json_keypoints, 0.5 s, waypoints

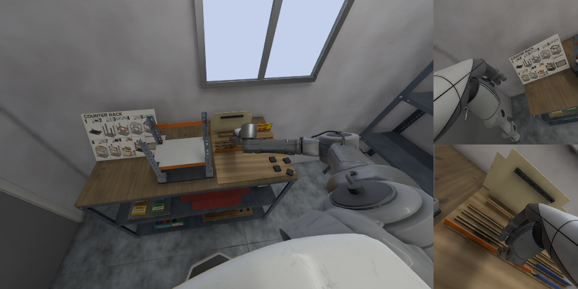R 664 -391 925, 2 0 -100, 96 -26 2, 12, tips 16 36 134, 25 65 136, 7 65 135, -11 66 131. L 537 441 1433, 0 0 -100, -100 0 0, 104, tips 9 10 133, 25 -112 135, 7 -113 135, -11 -113 131. Base. Head -23 47. Camera 129 -31 1599, 63 -26 -73, -39 -92 0
{"right": {"points": [662.3, -391.3, 1045.1, 648.8, -387.0, 924.9, 680.1, -395.5, 925.4], "thumb": [16.2, 36.2, 134.2], "index": [24.9, 64.9, 135.7], "middle": [6.8, 64.8, 135.2], "ring": [-11.2, 65.8, 131.0]}, "left": {"points": [537.4, 441.4, 1553.4, 475.2, 441.3, 1433.6, 598.9, 441.3, 1433.3], "thumb": [8.8, 9.9, 133.1], "index": [24.9, -112.5, 134.8], "middle": [6.5, -112.6, 135.3], "ring": [-11.3, -113.2, 131.3]}, "base": [0.0, 0.0, 0.000], "head": [-0.398, 0.819]}

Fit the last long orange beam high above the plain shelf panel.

{"right": {"points": [674.2, -392.4, 983.3, 661.9, -389.3, 862.9, 693.3, -397.6, 863.9], "thumb": [15.9, 36.0, 134.3], "middle": [6.8, 64.9, 135.3], "ring": [-11.2, 66.3, 131.1]}, "left": {"points": [536.8, 441.8, 1553.7, 474.6, 441.6, 1433.9, 598.3, 441.6, 1433.6]}, "base": [0.1, 0.1, 0.000], "head": [-0.400, 0.820]}
